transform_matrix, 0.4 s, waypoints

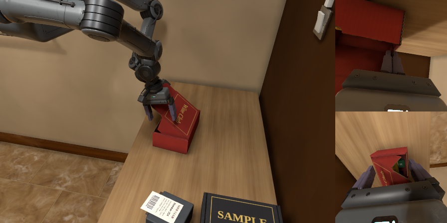R 452 51 162, 27 2 -96, -96 -6 -27, 94. L 436 270 103, 81 6 -59, -8 100 -1, 6. Base. Camera 776 -767 797, -28 77 -57, 93 37 4
right matrix: 0.064 -0.961 0.268 0.452 -0.998 -0.060 0.023 0.051 -0.006 -0.269 -0.963 0.162; gripper: 0.094
left matrix: -0.585 -0.080 0.807 0.436 -0.058 0.997 0.056 0.270 -0.809 -0.014 -0.588 0.103; gripper: 0.006
base: 0.000 0.000 0.000

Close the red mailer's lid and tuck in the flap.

right matrix: 0.064 -0.962 0.267 0.448 -0.998 -0.061 0.020 0.136 -0.003 -0.268 -0.963 0.153
left matrix: -0.590 -0.080 0.804 0.436 -0.057 0.997 0.057 0.269 -0.806 -0.012 -0.592 0.103; gripper: 0.000
